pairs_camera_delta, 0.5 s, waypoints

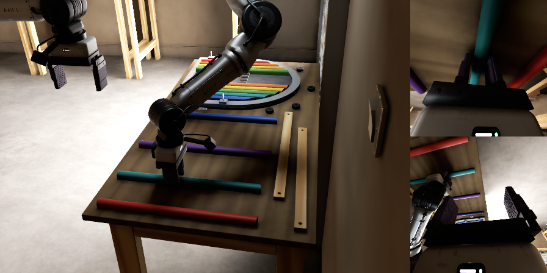R -288 -125 981, 6 86 50, -97 -7 23, 94. L -81 101 1111, 6 86 50, -24 50 -83, 30. Base. Camera 669, -6 -86 -50

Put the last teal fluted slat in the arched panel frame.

L: position x=+0 y=+2 z=+2 rotation rx=-0.1 ry=+0.0 rz=+0.0 grip=-30 | base forward=+0 left=+0 turn_left=+0.0
